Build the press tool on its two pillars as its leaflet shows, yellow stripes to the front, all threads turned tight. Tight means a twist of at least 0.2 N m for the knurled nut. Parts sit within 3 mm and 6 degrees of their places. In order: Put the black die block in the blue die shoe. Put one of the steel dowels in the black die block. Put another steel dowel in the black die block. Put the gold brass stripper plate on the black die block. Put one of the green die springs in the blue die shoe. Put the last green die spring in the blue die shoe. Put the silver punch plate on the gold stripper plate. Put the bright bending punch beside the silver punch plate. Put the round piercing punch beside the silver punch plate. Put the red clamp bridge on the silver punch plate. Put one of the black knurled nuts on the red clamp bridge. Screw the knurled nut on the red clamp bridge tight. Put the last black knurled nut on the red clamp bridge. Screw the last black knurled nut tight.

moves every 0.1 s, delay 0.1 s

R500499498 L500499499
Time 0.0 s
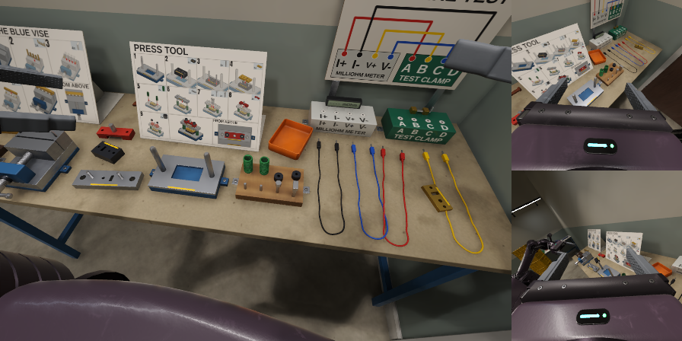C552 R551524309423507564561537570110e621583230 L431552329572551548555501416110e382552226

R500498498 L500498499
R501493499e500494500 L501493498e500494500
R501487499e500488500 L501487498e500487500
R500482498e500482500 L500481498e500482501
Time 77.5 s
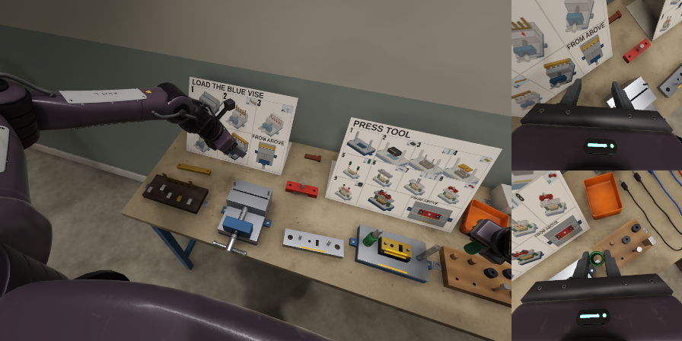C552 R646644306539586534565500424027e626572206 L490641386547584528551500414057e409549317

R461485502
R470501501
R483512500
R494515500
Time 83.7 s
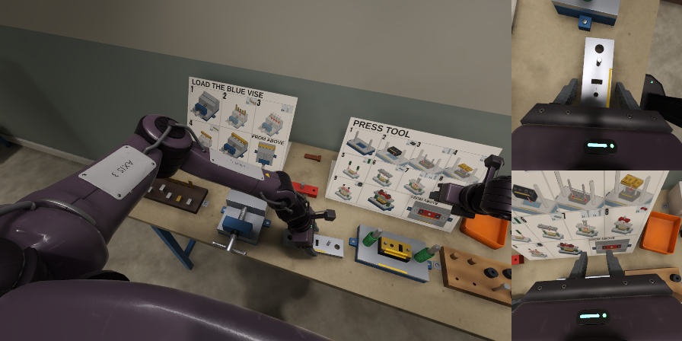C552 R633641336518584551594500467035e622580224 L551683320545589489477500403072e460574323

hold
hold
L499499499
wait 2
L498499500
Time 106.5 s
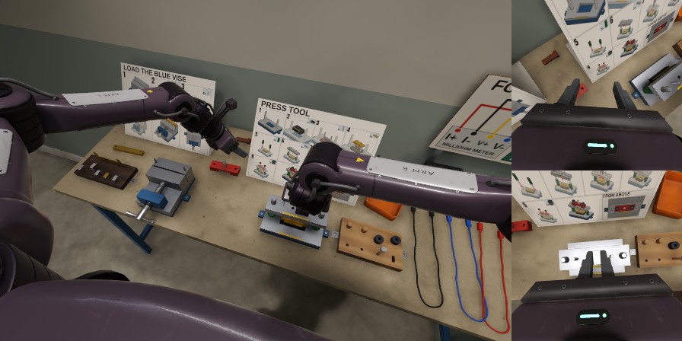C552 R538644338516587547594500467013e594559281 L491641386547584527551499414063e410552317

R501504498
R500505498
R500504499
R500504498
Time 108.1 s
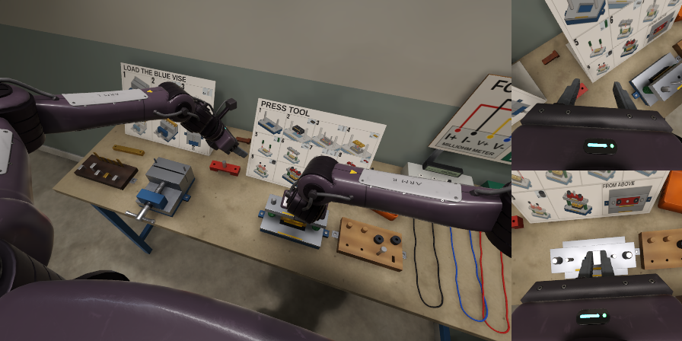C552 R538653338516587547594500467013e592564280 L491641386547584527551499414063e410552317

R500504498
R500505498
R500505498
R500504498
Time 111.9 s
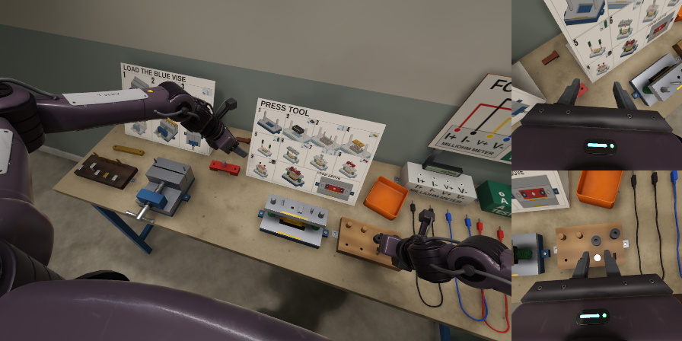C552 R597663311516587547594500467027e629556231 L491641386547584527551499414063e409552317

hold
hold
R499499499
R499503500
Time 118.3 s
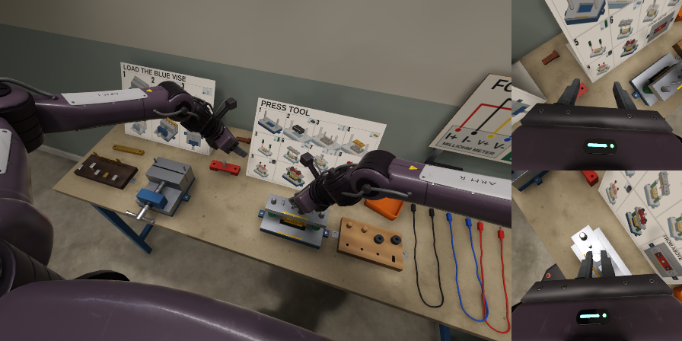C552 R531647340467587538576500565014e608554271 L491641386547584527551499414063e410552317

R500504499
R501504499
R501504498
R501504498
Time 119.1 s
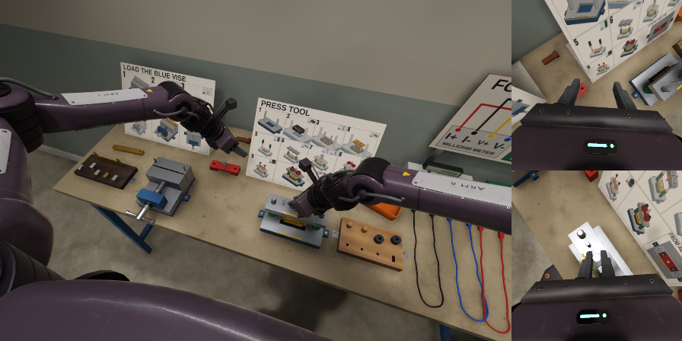C552 R531652340467587538576500565014e607557272 L491641386547584527551499414063e410552317

R501504498
R501504499
R501505499
R501505498
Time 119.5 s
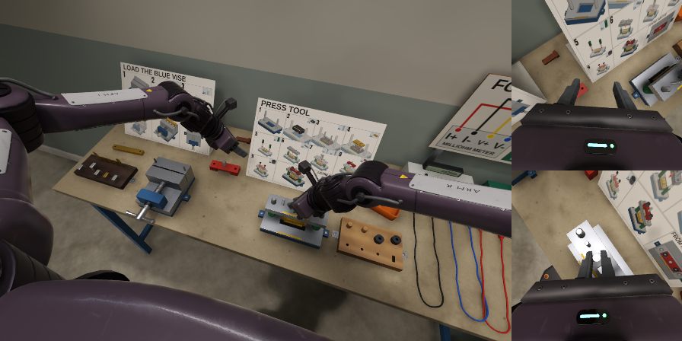C552 R531654340467587538576500565014e606558272 L491641386547584527551499414063e410552317

R500504498
R500504499
R500504499
R501503498
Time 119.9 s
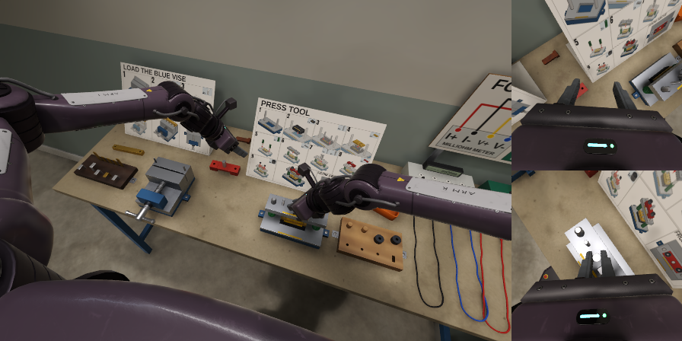C552 R531657340467587538576500565014e606559272 L491641386547584527551499414063e410552317

R501501498
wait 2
R500500499500500500510 L501499498500500500471
R500500499500500500508
hold
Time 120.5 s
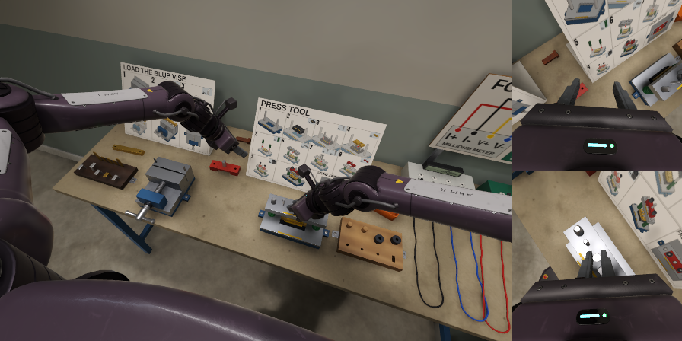C552 R531658340467587538576500565014e605560272 L491641386547584527551499414063e410552317

L500499499
hold
hold
hold
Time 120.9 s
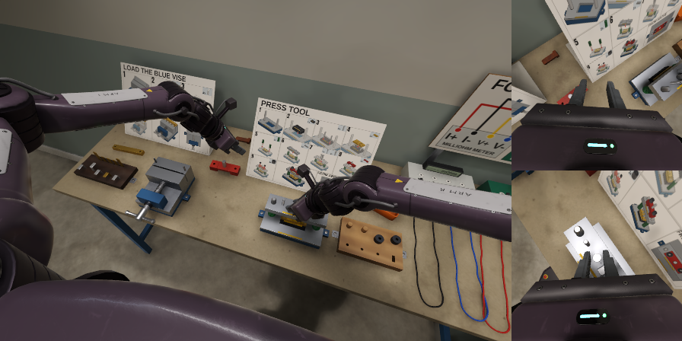C552 R531658340467587538576500565022e605560272 L491641386547584527551499414034e410552317

hold
R501494498 L498501501500497500500
R502483498 L493506505500491500500
R509474500500501500500 L487512509500483501500
R521472501500503500500 L481518514500476501500
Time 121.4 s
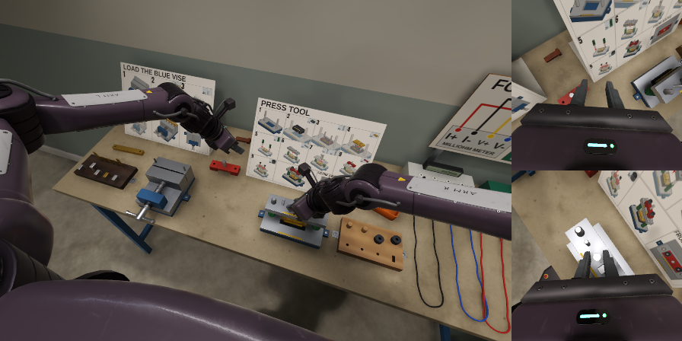C552 R531654340468587538576500565022e606558272 L489642387545584530556499417034e409552316

R536477502501504500500 L478521517500471501500
R550487502501506501500e522487478 L476523518500469501500
R557494502501508501500 L477525516500471501500
R559495503501508501500 L481530513500476501500
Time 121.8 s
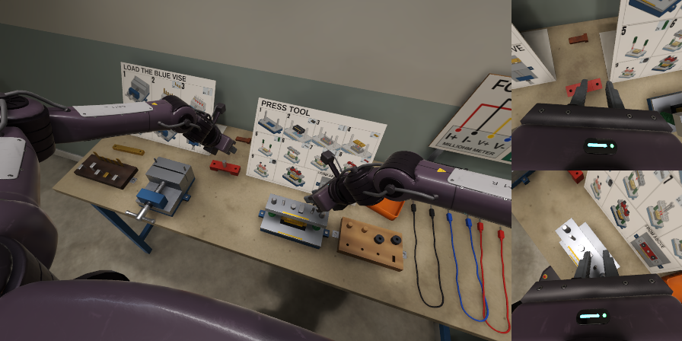C552 R547645341470586541580500560022e615551264 L480652395528585545585499448034e412558317

R559495503501507501500 L486529509500484500500
R558495503501507500500 L493524503500493500500
R558494503501508500500 L498515499
R558494502501508500500
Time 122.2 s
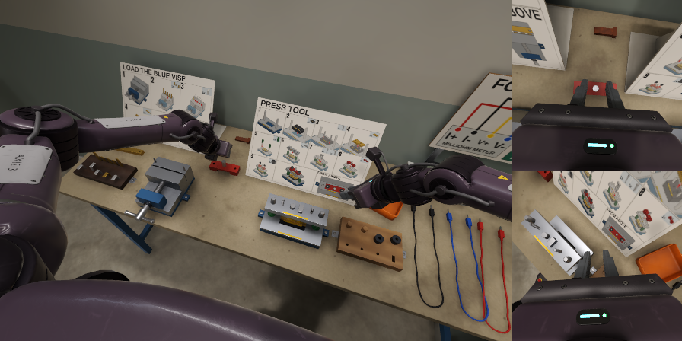C552 R572643343474585545587500550022e623549251 L473664400516585550596499471034e416564318

R557495502501508500500e506495487
R554495503501507501500e504495490
R545496503501506501500 L500500499500499500500
R533497501501504500500
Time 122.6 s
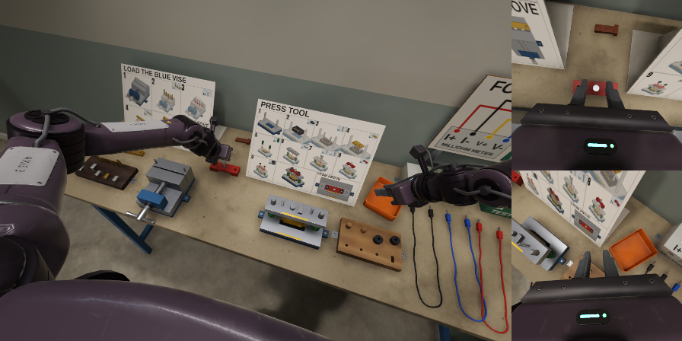C552 R598642344479584549592500540022e627548244 L473667400515585550596500471034e418566319

R518497501
R507498499500501500500
hold
R499499499
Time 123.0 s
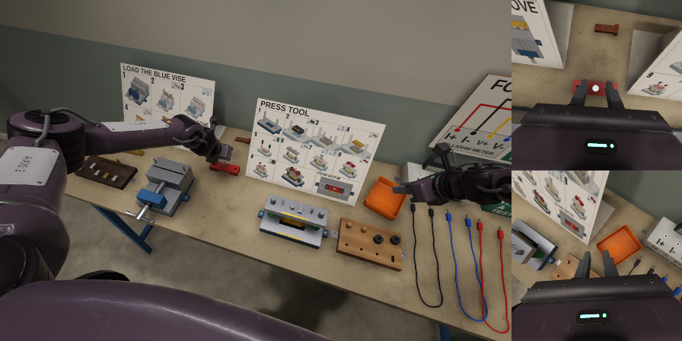C552 R607641345480584551593500536022e627548241 L473667400515585550596500472034e417566319

hold
L500504499
L501512499
L501518498
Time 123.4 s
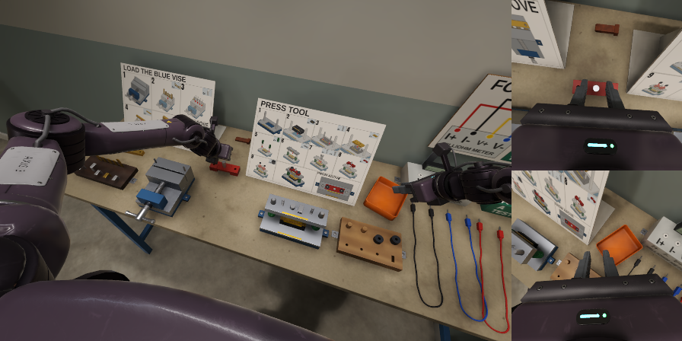C552 R607641345480584551593500536022e627548241 L473667400515585550596500472034e418566319

L500519498
L499518499
L500516499
L500510499
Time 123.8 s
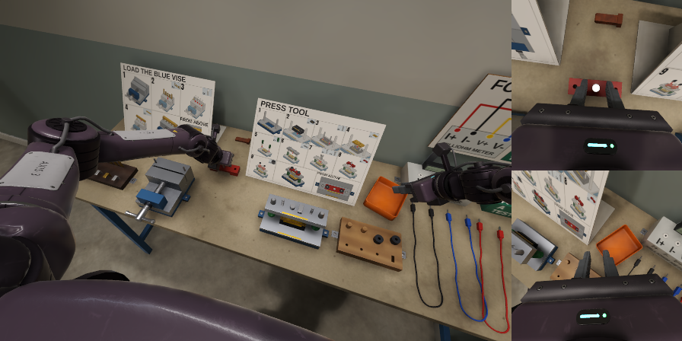C552 R607641345480584551593500536022e627548241 L474676400515586550596500472034e422571319

L500504498
hold
hold
hold
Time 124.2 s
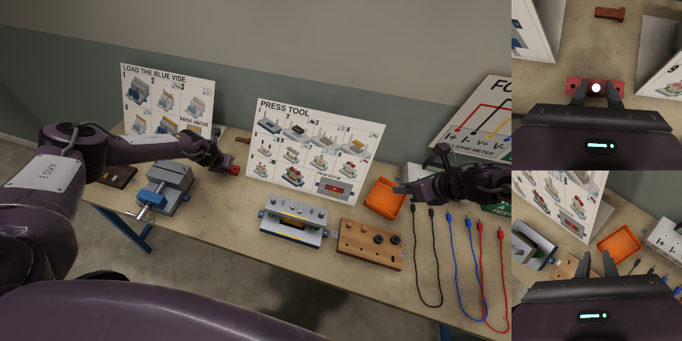C552 R607641345480584551593500536022e627548241 L474679400515585550596500472034e423573319

L499499499500501500466
hold
hold
hold
hold
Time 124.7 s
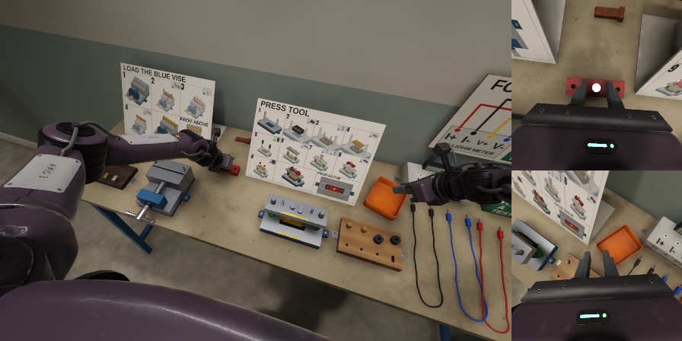C552 R607641345480584551593500536022e627548241 L474679400515585550596500471032e423572319

hold
hold
hold
L501493498
L502482497
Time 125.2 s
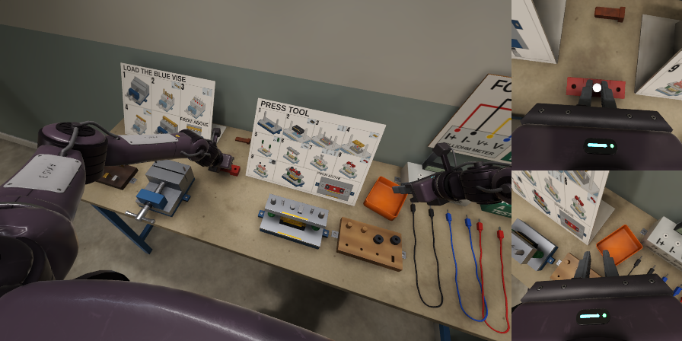C552 R607641345480584551593500536022e627548241 L474679399515586549596500471016e423572319

L508470493
L519465481501500500500
L529467471e496487503
L535471466e501489504
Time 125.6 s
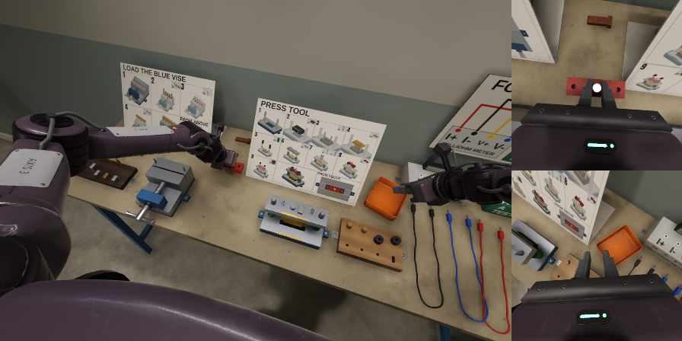C552 R607641344480584551593500536022e628548241 L479668393515585550596500471016e419567318

L538474464500501500500
L539474463
L539475463500501500500
L539474463
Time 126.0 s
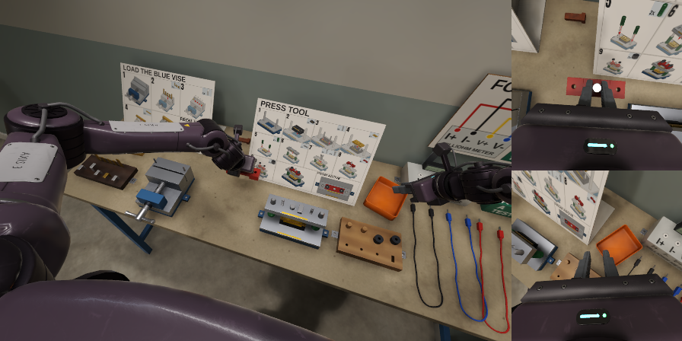C552 R607641345480584551593500536022e627548241 L495657378515586549595501470016e418564320

L538474462500501499500
L539475463
L539475463501501500500e531500511
L539474462e535499512
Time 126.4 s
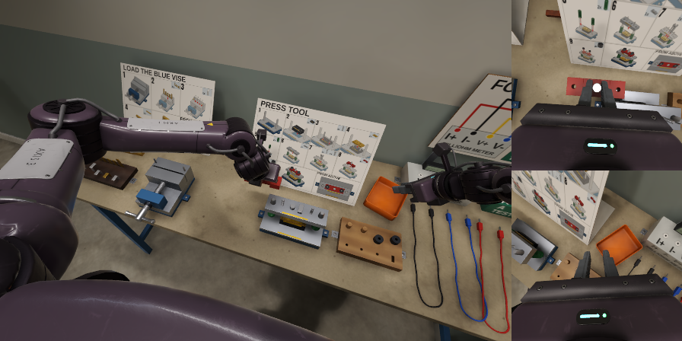C552 R607641345480584551593500536022e627548241 L512647362516586549595500469016e426564323

L539474463500501500500e540500510
L539475463e546499508
L534483466500501499500e544491506
L527498472e539485504
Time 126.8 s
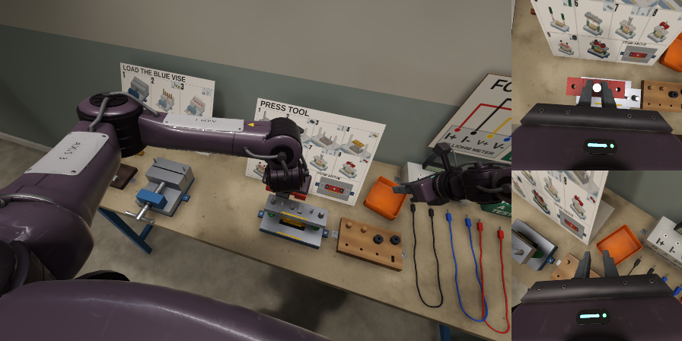C552 R607641345480584551593500536022e627548241 L529637346517586549595500467016e443563327

L516509482e527490502
L505514492e512501499
L499512497500500500500e504505499
hold
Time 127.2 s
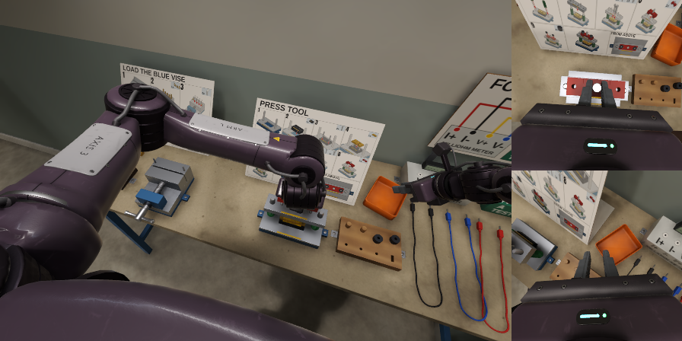C552 R607641345480584551593500536022e626548241 L534642340517586549594500467016e454560328

L499498499
hold
L499498498
hold
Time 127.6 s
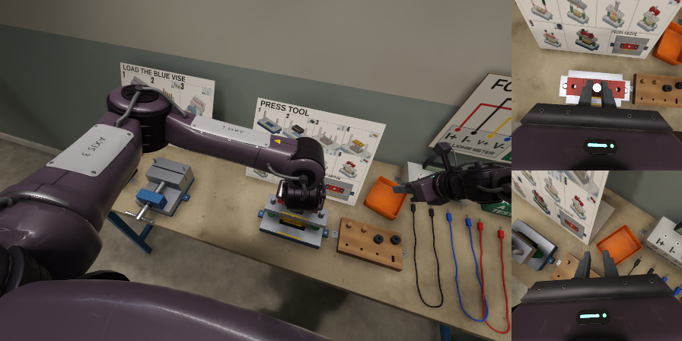C552 R607640345480584551593500536022e627548241 L535642340517586549594500467016e455561328

L499499499
L499500499501501499500
L499502499
L498503498
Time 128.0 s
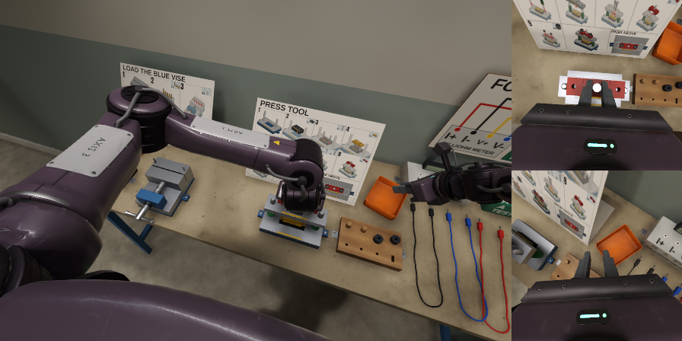C552 R607641345480584551593500536022e627548241 L535643340518585549594500466016e454561327

L499502498
L499503499500500500500
L499503499
L498503498
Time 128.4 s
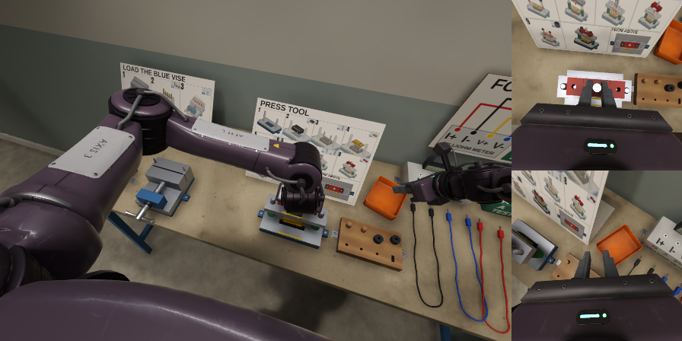C552 R607641345480584551593500536022e627548241 L535645340518585549594500466016e454562327

L498502498
L498502498
L499502499
L499503499
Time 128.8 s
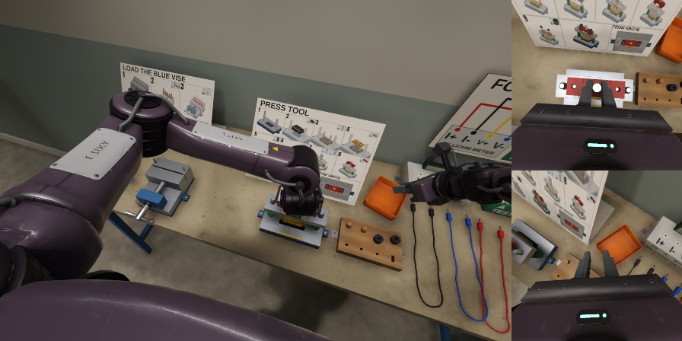C552 R607641345480584551593500536022e627548241 L535648339518585549594500466016e454563327

L499503499
L499502499
L499502499
L498503498
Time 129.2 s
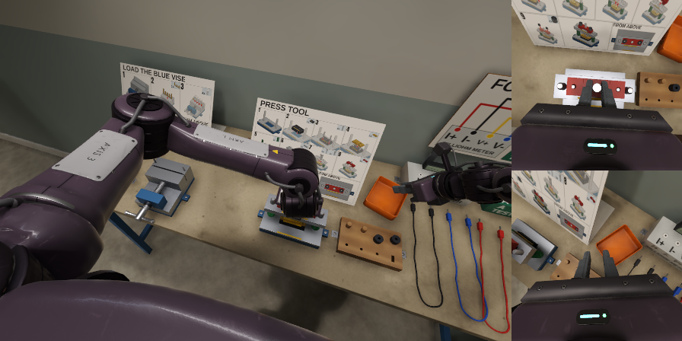C552 R607641345480584551593500536022e627548241 L535650340518585549594500466016e455564327

L498503498
L499501498
L499500499
hold
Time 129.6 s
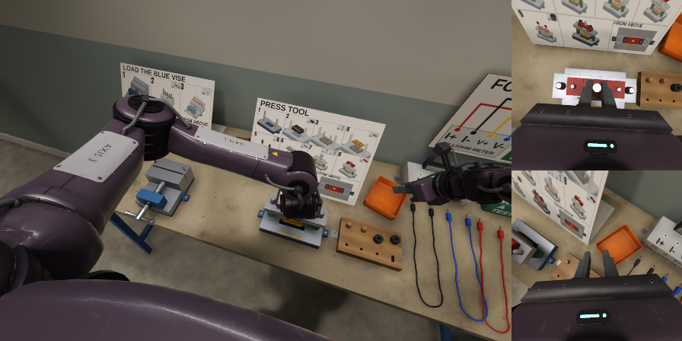C552 R607641345480584551593500536022e627548241 L535651340518585549594500466016e455565327

hold
L499498499
hold
hold
hold
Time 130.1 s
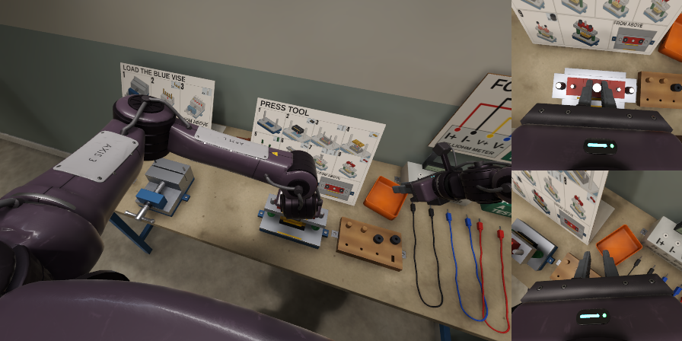C552 R607641345480584551593500536022e627548241 L535651340518585549594500466016e455565327

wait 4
R499499499500500499514 L499499499500500500510
L499499499500500500508
R498499499
hold
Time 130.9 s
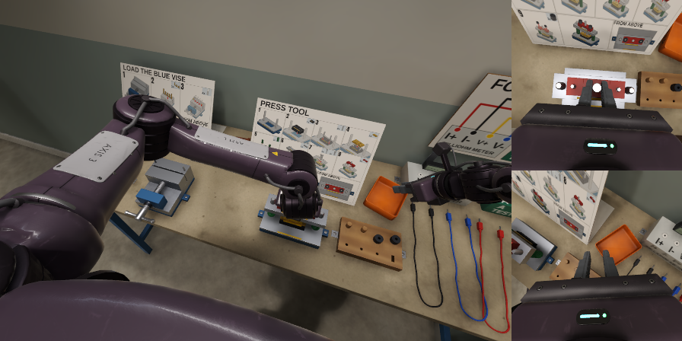C552 R607641345481584551593500536022e627548242 L535651340518585549594500466016e455565327

hold
hold
hold
hold
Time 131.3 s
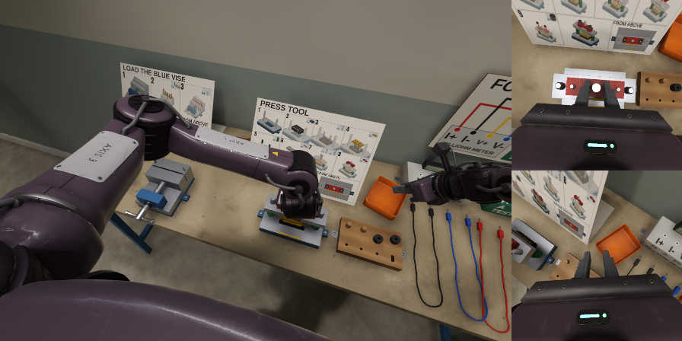C552 R607641345481584551593500536023e627548242 L535651340518585549594500466024e455565327

hold
L498499499
R498500498 L498497499
R497504493497496498500 L499489499
R496510487493492495500 L499480500
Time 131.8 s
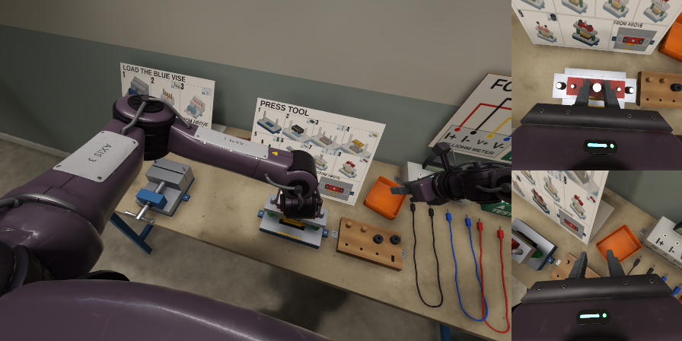C552 R607641345481584551593500536036e627548242 L535651340518585549594500466024e455564327

R494516481490488492500 L497472502
R491522476487484489500 L491470506
R491524473485481488500 L478479518
R491525471485480487500 L467490531501500500500
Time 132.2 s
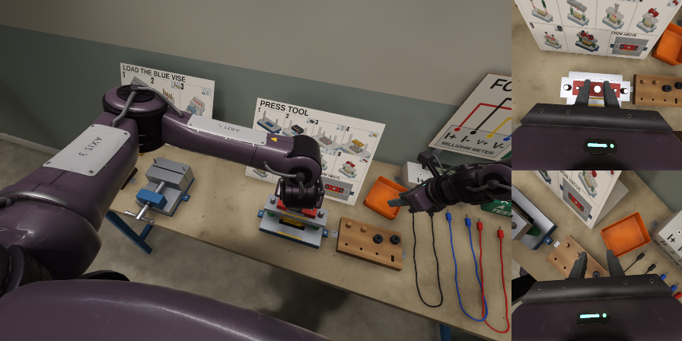C552 R605648337483593534585496553036e624546248 L534640341518585549594500466024e452560328

R491527471485480487500 L460498537
R492527473485481488500 L458501538
R494529478488486491500e482517525 L458502539501499499500
R497529485492491494500 L458503539
